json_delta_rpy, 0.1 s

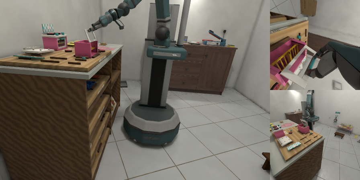R 430 -435 974, 2 -85 -53, 100 3 -1, 29, tips 15 17 124, 15 77 126, 6 45 63. Base. Camera 1357 -103 1012, -92 -6 -39, -9 99 6

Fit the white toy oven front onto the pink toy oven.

{"arm": {"position": {"x": 0.0, "y": 0.2, "z": -1.9}, "rotation": {"roll": -0.1, "pitch": 0.1, "yaw": -0.1}, "grip": 0.14}}
